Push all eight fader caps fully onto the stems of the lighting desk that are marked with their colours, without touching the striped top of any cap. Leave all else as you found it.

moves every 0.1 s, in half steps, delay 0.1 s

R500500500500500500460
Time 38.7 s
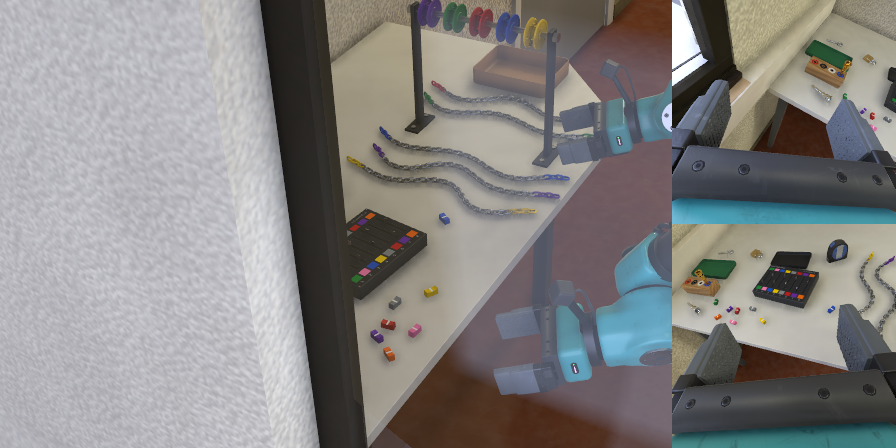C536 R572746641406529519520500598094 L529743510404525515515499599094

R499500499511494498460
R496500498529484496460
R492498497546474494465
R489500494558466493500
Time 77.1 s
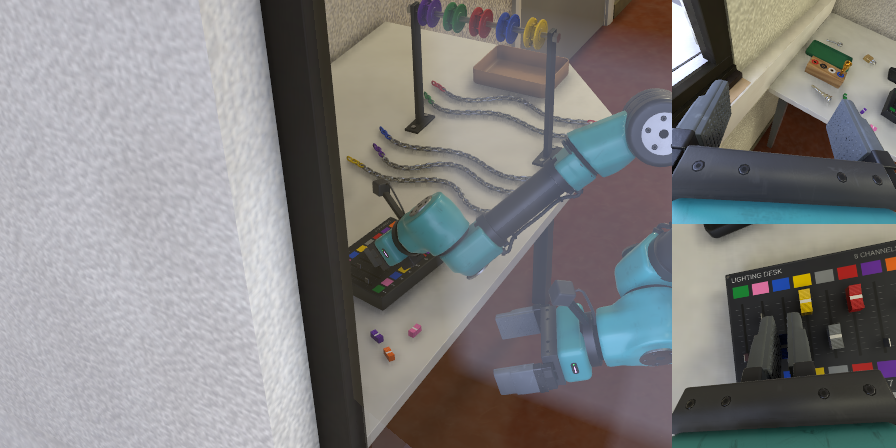C536 R490799640446567551569500573011 L529743510404525515515499599094

R501524499
R501516501
R501504501
hold
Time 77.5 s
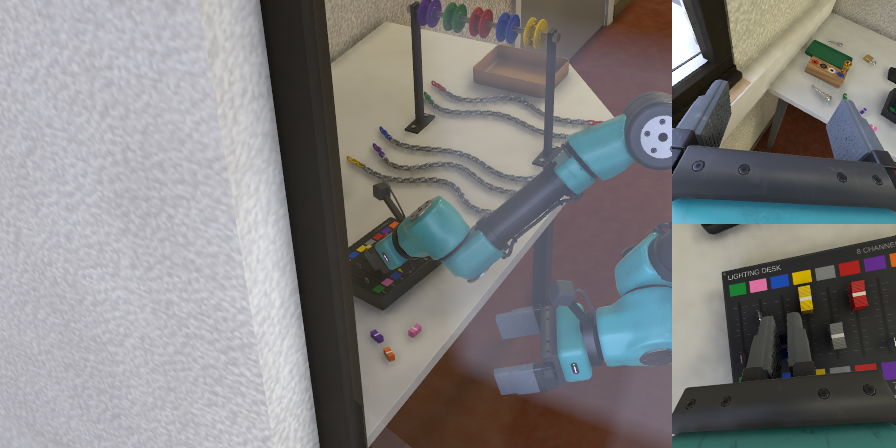C536 R490801640446567551569500573011 L529743509404525515515499599094

R501502499
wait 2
R500502500500500500510
R500502500500500500506
hold
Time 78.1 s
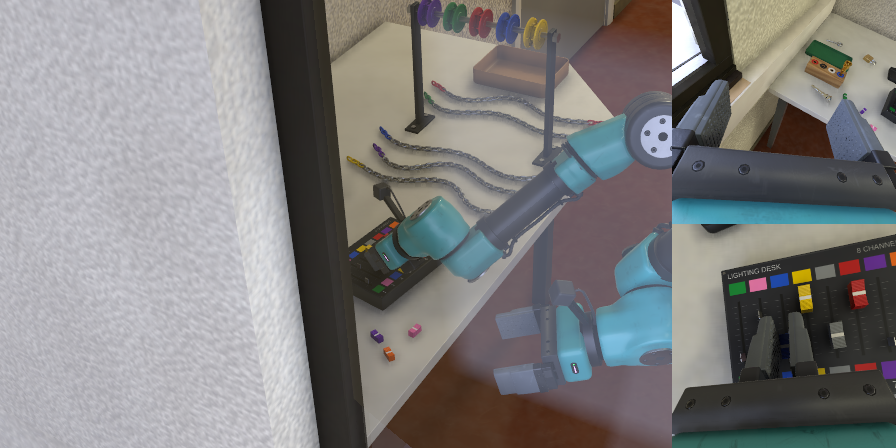C536 R490801640446567551569500573017 L529743510404525515515499599094

R500500500
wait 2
R500484500500496500500
R500470497500490500513
R502472490500480497500
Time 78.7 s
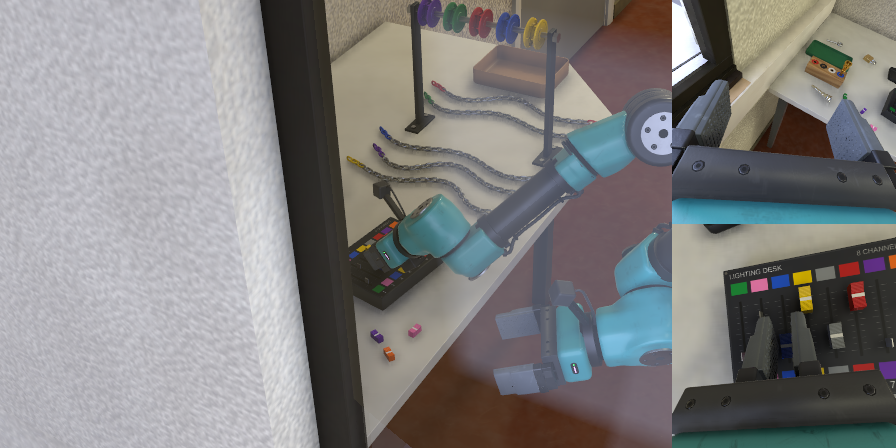C536 R490798640444567549566500575019 L529743510404525515515499599094

R501488483497470494500
R501494480497466494500
R504494478497466494500
R507494475496466496500
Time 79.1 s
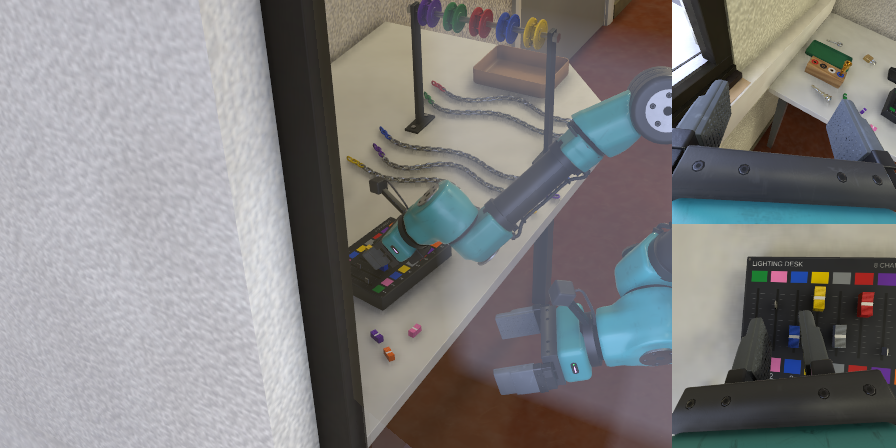C536 R490796636437570534547498588030 L529743510404525515515499599094

R507496472496464496500
R507496469497464497500
R510498466496464498500
R512498465496464498500
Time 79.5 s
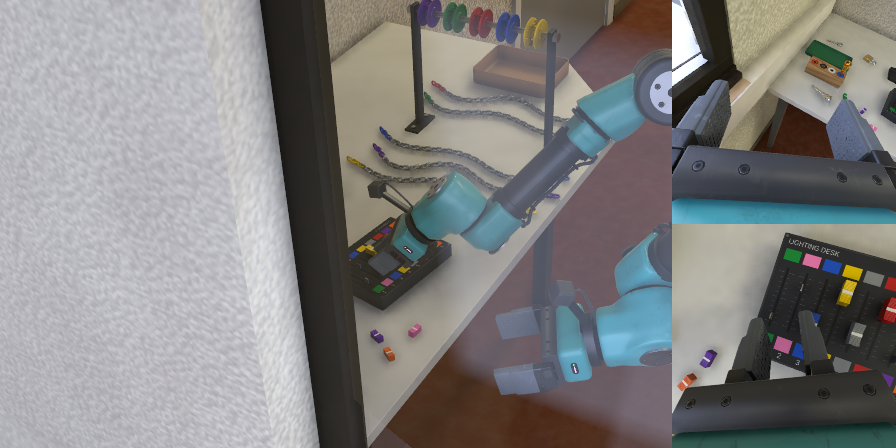C536 R492795628432572513518500598030 L529743510404525515515499599094

R512500465497466500500
R510500464496466501500
R513500464496464501500
R513502461497464503500
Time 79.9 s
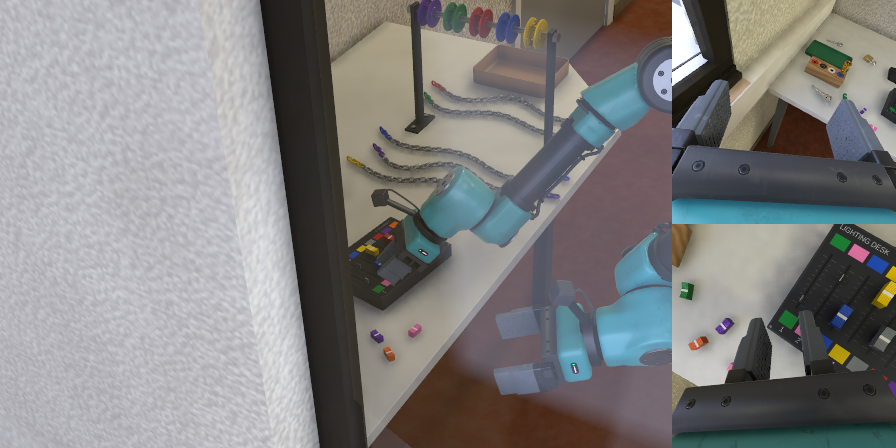C536 R494795621431572496495501600030 L529743510404525515515499599094

R514504462497464503500
R514504462496466504500
R513504464494466505500
R513506464495466507500
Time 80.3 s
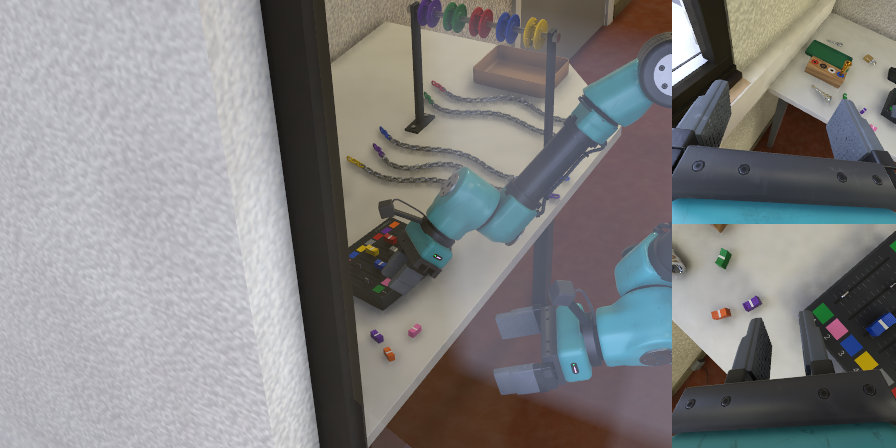C536 R497796612433570476469503595030 L529743510404525515515499599094

R514506465495466507500
R514508465494466508500
R514510471494466508500
R514512471494466511500
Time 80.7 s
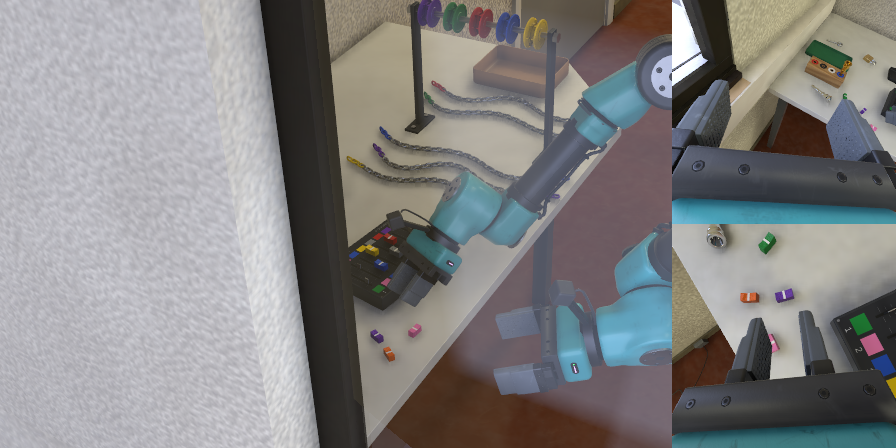C536 R500798605438565457445503584030 L529743510404525515515499599094

R514514477494468511500
R511514479494470511500
R508512485494474511500
R505510490497482508500
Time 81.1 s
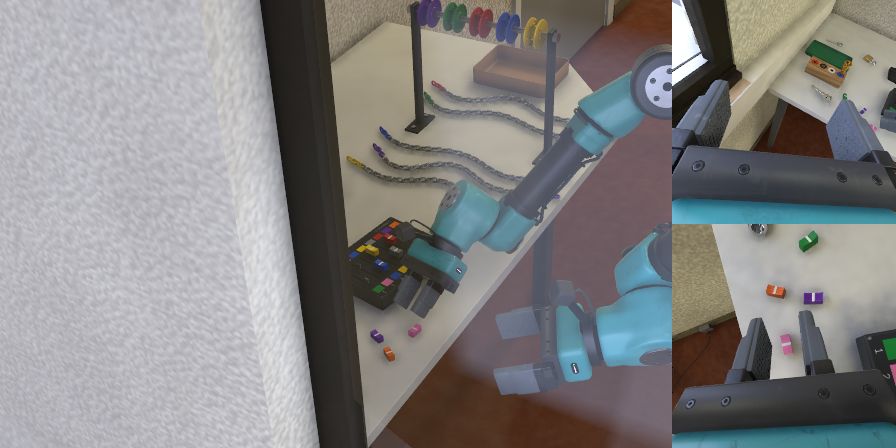C536 R503801600444558441428501569030 L529743510404525515515499599094

R504506496497488506500
hold
hold
hold
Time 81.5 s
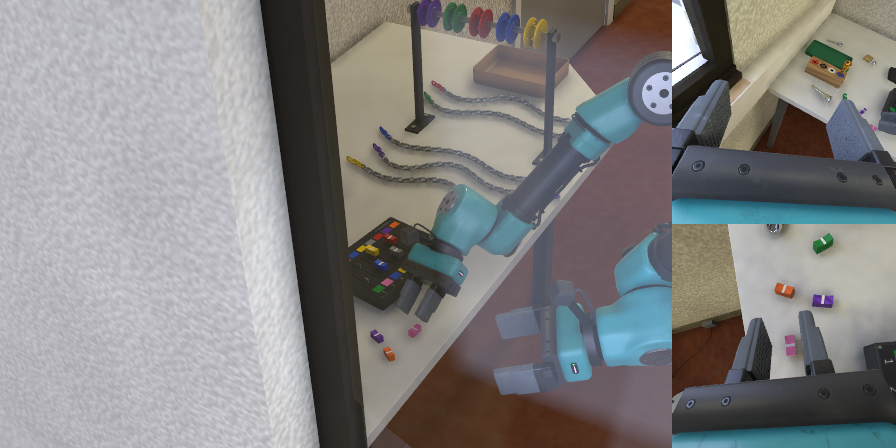C536 R503801600446556437424500565030 L529743510404525515515499599094

R496516496500500500492
R495532494500502500500
R496534496
R497524500
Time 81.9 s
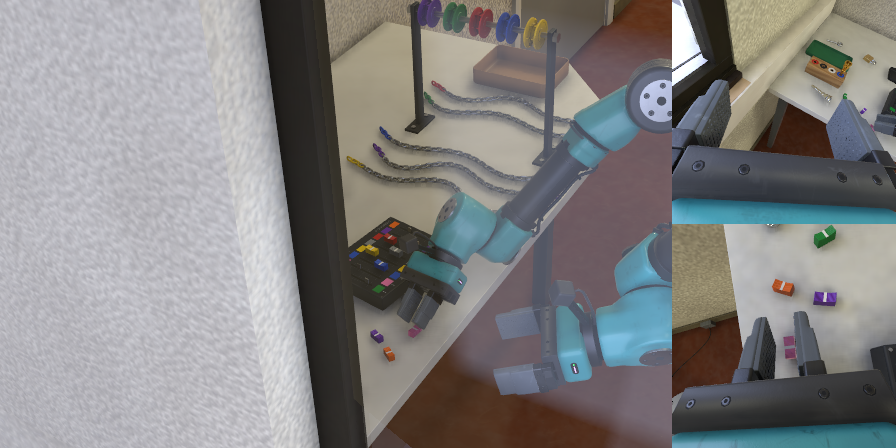C536 R502806599446556438425500566022 L529743510404525515515499599094

R500518500
R500510500
R500504500
hold
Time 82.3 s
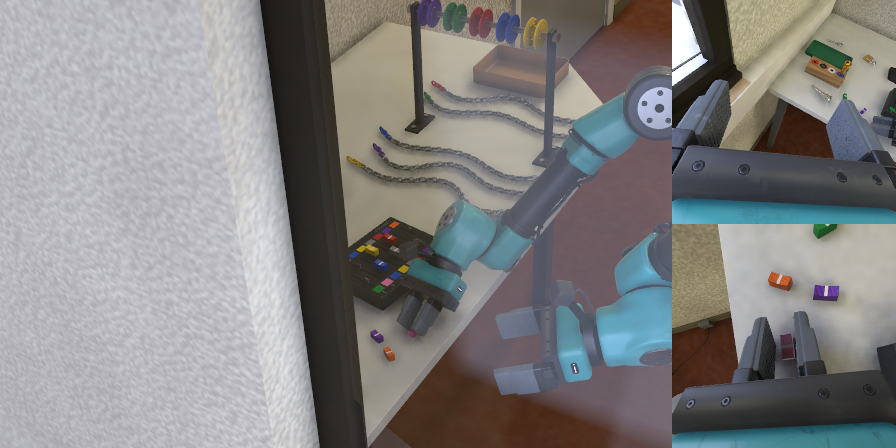C536 R502809599446556438425500566022 L529743510404525515515499599094

R500500500500500500478
hold
hold
hold
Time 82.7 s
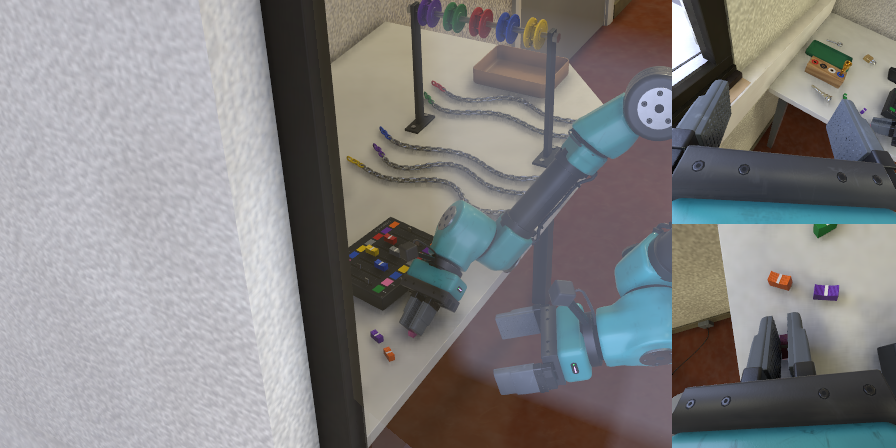C536 R502809599446556438425500566011 L529743510404525515515499599094

hold
hold
R498486504503506497500
R494470508506514495500
R490462512508524490500
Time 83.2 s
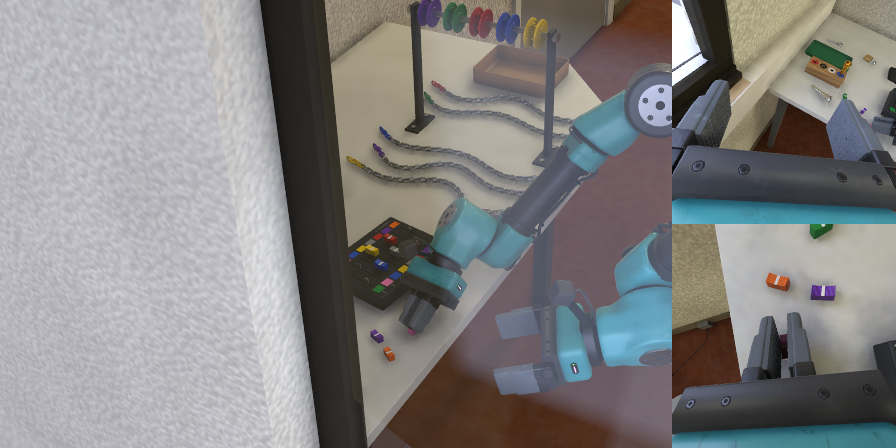C536 R502806600443558442428500570011 L529743510404525515515499599094

R486464521508530488500
R485464528509534489500
R482468530509536489500
R480474532508536490500
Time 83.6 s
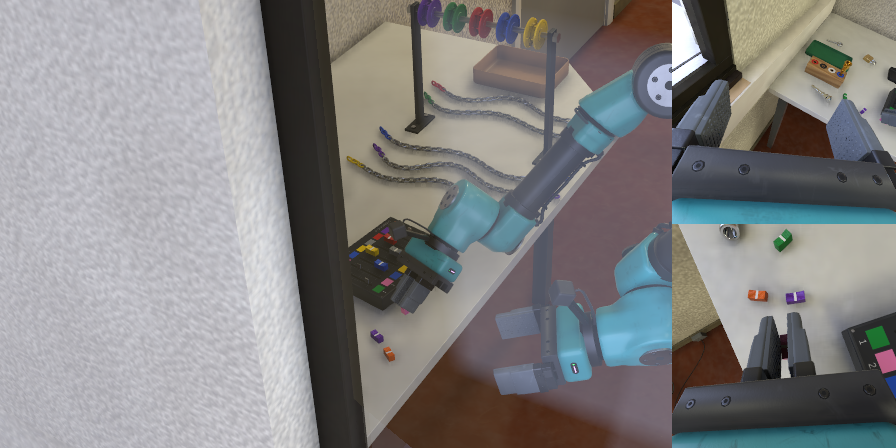C536 R499798605436566460448501585011 L529743510404525515515499599094

R480478537506536495500
R478480539506538497500
R480484537507538496500
R478488539506538497500
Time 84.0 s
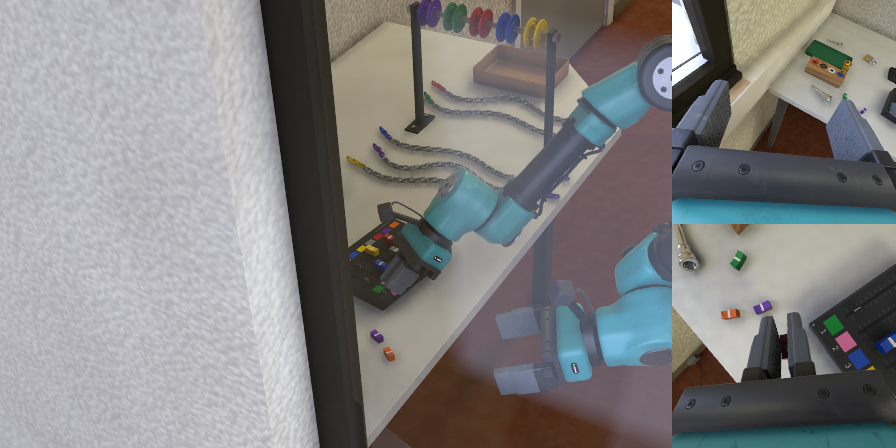C536 R494794613430570482474499596011 L529743510404525515515499599094

R478490541504538499500
R478494541506538500500
R481496539504538502500
R483498537503538503500
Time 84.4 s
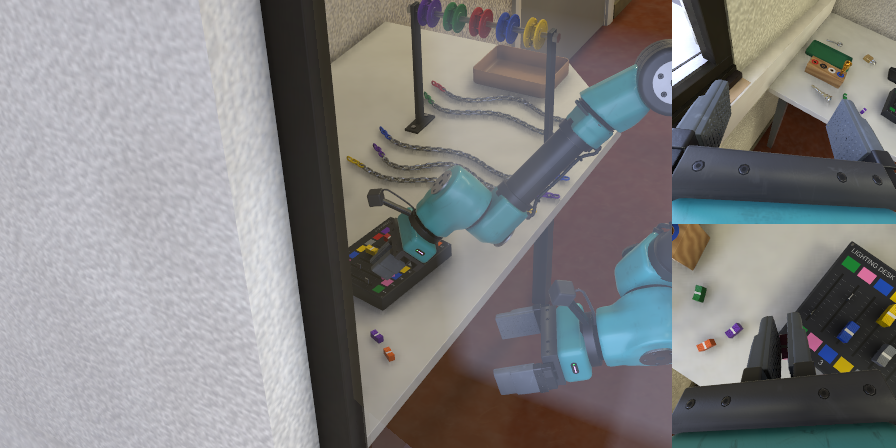C536 R490792622428570504502497600011 L529743510404525515515499599094

R483498537504536504500
R483502537504538504500
R486504535503538506500
R487506533504538507500
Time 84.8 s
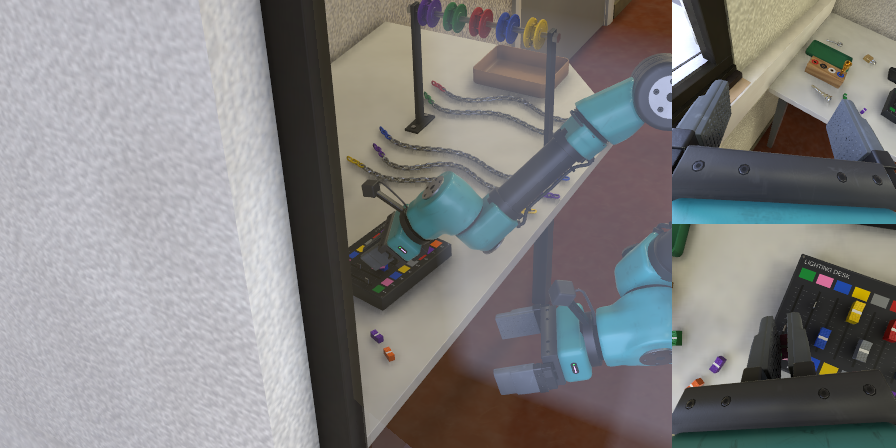C536 R487792630430567525530496595011 L529743510404525515515499599094

R489508532502536509500
R490510528504536510500
R492510524504536510500
R496510517502532511500
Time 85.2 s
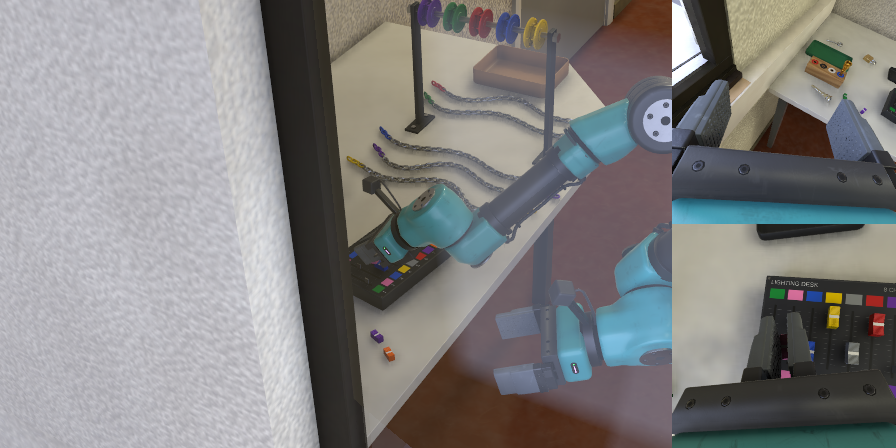C536 R485794637435561545555497584011 L529743510404525515515499599094

R498510513502528511500
R498508510502520509500
R498506504501514504500
hold
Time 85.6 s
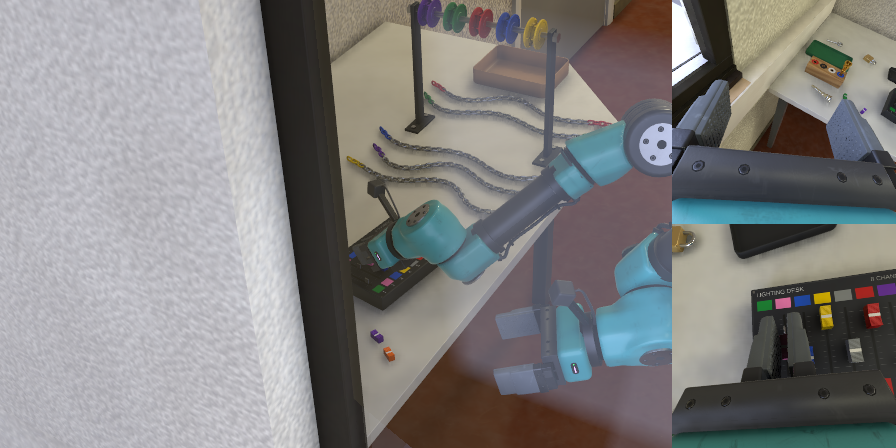C536 R484795639439557556568500573011 L529743510404525515515499599094

R500502500501502501500
hold
hold
R484504509
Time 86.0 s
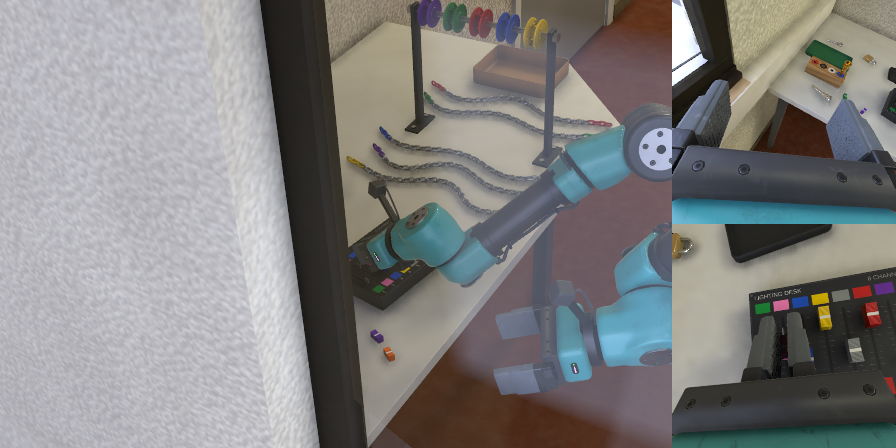C536 R484795639440556557569500573011 L529743510404525515515499599094

R469506517
R478508512
R490506507
R497508503
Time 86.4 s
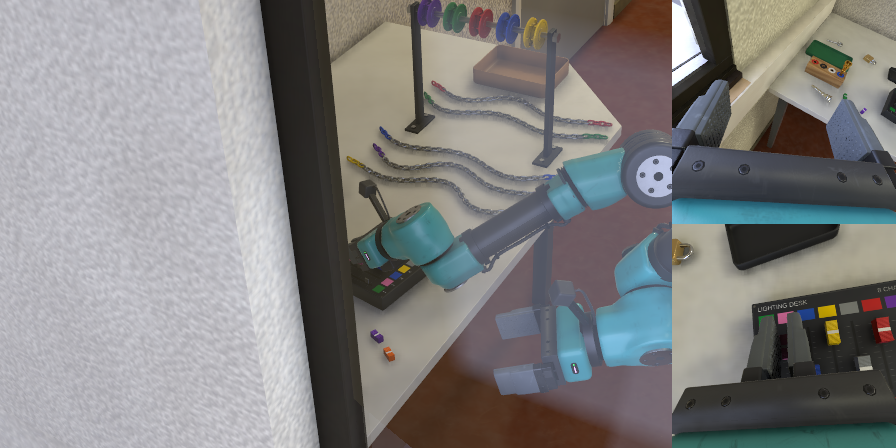C536 R480797642440556557569500573011 L529743510404525515515499599094

R499512501
R499514499
R500518500
R500522500
